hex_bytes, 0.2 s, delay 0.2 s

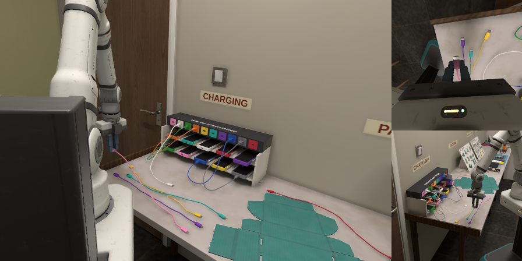R -316 389 879, 0 100 0, 61 0 79, 14. Base. Camera 537, 2 31 95, 100 -7 0

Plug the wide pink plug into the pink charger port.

908A3F71D808802B41FFE800800800
